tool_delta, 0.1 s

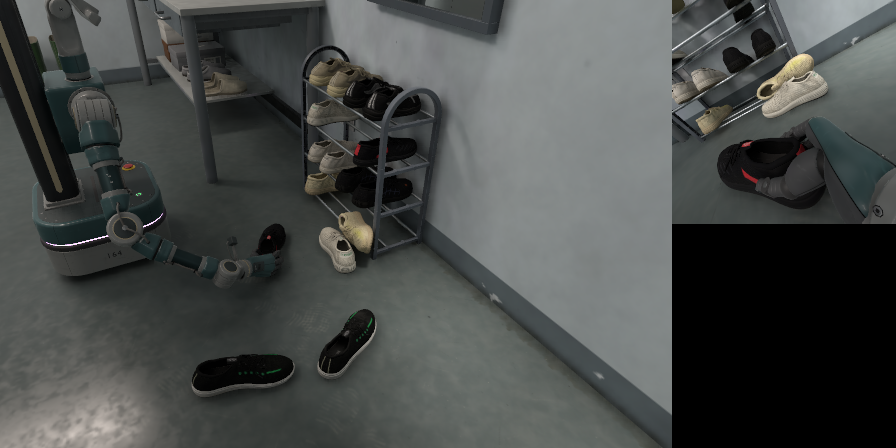R -224 1011 1266, -1 43 90, 100 -2 2, 62, tips 29 7 126, 23 87 129, 3 80 126, -14 78 124, -31 74 111. Base. Camera 1057, 1 57 82, 100 -2 0

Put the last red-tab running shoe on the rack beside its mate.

R500500499500500501485t488535495i500500500m501484496r502484497l505492499 B500500500
